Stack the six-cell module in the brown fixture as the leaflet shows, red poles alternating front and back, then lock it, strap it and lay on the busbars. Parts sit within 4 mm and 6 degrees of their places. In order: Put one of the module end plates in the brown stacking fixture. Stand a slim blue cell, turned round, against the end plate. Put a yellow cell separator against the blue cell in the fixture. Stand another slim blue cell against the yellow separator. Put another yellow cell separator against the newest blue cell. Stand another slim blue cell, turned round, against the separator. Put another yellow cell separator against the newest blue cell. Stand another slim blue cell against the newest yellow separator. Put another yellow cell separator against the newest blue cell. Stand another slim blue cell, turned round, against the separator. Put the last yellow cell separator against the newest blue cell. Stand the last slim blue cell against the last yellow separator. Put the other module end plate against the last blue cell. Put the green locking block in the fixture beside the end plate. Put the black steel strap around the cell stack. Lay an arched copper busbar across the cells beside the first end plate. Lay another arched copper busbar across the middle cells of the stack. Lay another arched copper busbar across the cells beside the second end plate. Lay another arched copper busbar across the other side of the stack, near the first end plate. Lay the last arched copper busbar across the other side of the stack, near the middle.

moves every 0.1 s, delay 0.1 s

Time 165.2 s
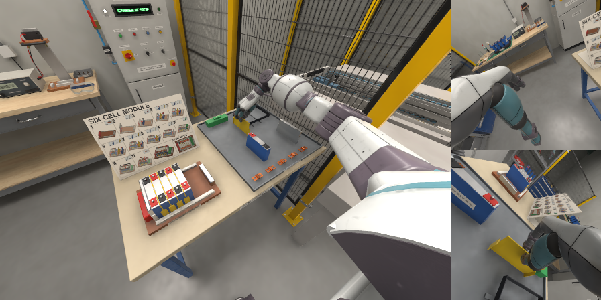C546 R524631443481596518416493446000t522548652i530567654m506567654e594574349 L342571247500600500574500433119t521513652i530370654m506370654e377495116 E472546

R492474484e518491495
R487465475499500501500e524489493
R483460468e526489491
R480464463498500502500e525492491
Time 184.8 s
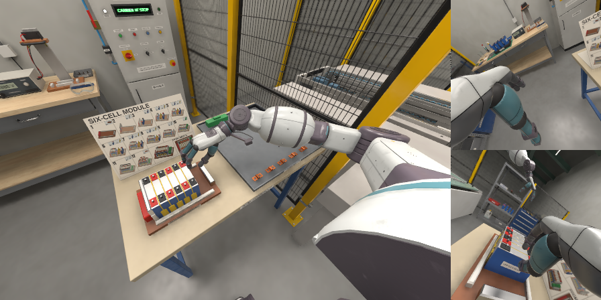C546 R470618345457588481420452463030t522532653i529582654m505583655e617583333 L342571247500600500574500433119t521513652i530370654m506370654e377495116 E472546

R525496515501518497500
R525496515501518497500
R525496515501518497500
R526497515501518498500
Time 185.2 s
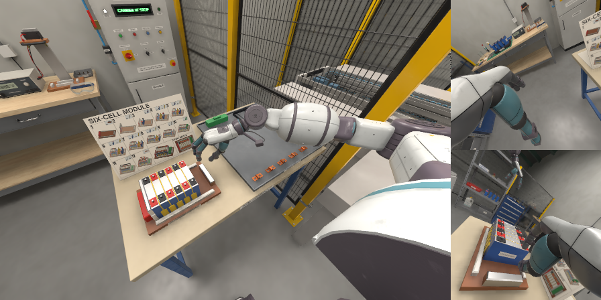C546 R480616351457590492411456484031t522532653i530583654m505584655e631572327 L342571247500600501574500433119t521513652i530370654m506370654e377495116 E472546

R525496515500518498500
R525497515500517497500
R524497515500517497500
R525498516500518497500
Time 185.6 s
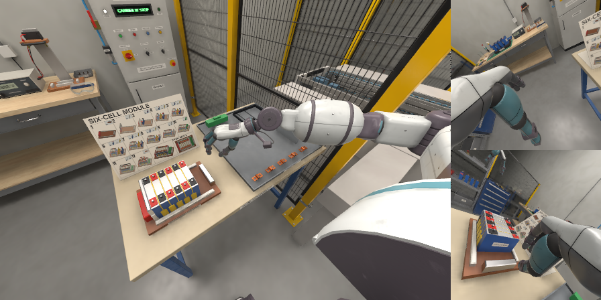C546 R490615358460592503409460506031t522532653i530583654m505584655e640561320 L342571247500600501574500433119t521513652i530370654m506370654e377495116 E472546

R525497516500518497500
R525497516500518497500
R524498515500518498500
R524499515500518498500
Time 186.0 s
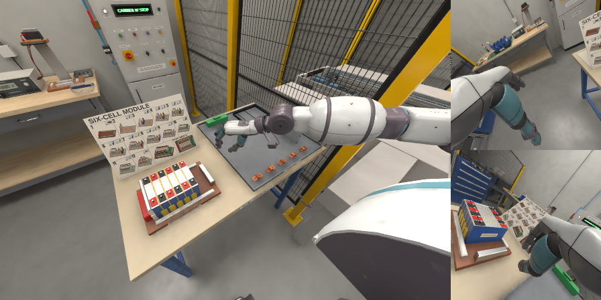C546 R501614365465593512411464529031t522532653i530583654m505584655e647552314 L342571247500600500574500433119t521513652i530370654m506370654e377495116 E472546

R524499516499518497500
R524498517499518497500
R524498517499518498500
R525499516499518498500
